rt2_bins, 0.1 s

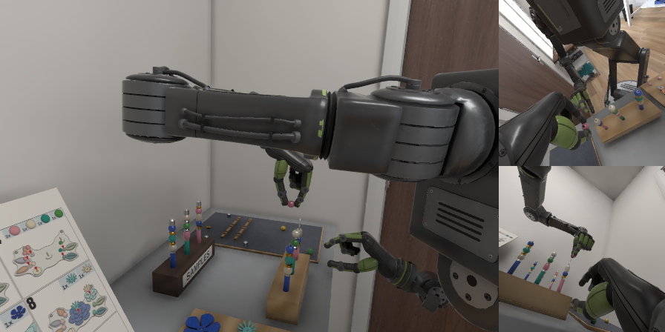R 315 137 60, 41 87 -26, 27 16 95, 15, tips 15 26 125, 15 68 125, 7 43 74, -10 40 66, -22 39 60. L 346 231 184, 0 1 -100, 46 89 1, 3, tips 15 -33 125, 16 -58 126, 6 -44 67, -10 -42 59, -21 -40 54. Base. Camera -271 478 404, 95 -23 -21, -22 -97 3

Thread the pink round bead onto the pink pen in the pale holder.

0 128 128 128 128 128 128 216 128 128 128 128 128 128 128 128 128 128 128 128 128 128 128 125 125 128 128 128 124 255 128 129 128 128 128 128 128 128 128 128 128 128 128 128 128 128 128 128
